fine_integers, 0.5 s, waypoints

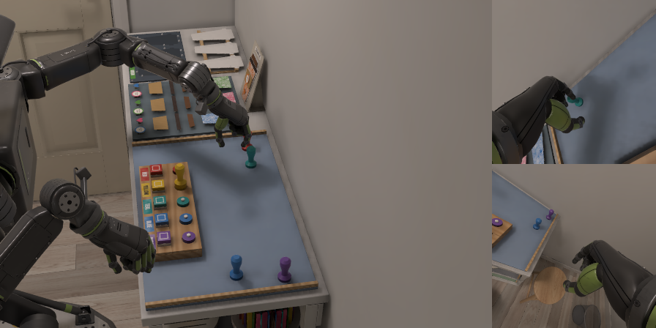R 325 -382 1029, 0 0 -100, 99 -13 0, 27, tips 15 18 124, 15 76 126, 6 43 74, -10 40 66, -22 39 59. L 609 147 909, -3 1 -100, -99 13 3, 27, tips 15 -18 124, 15 -76 125, 6 -43 74, -9 -40 66, -21 -39 60. Base. Camera 368 -1354 2046, 14 77 -62, 98 -17 1
32490,-38189,102891,23630,20654,33,2652,1500,1806,12449,1480,7586,12579,634,4330,7441,-988,3989,6575,-2156,3929,5935,60910,14727,90894,20629,-23437,-410,2664,1484,-1772,12429,1487,-7564,12519,639,-4308,7370,-943,-4041,6556,-2104,-3893,5954,0,0,0

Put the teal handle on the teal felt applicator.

32493,-38170,102875,23620,20649,38,2640,1507,1815,12451,1558,7611,12576,631,4317,7376,-990,3993,6591,-2150,3959,5901,66422,16774,89155,22198,-22295,103,2648,1496,-1726,12429,1476,-7607,12591,637,-4324,7360,-947,-4056,6559,-2085,-3898,5913,-6,-2,1
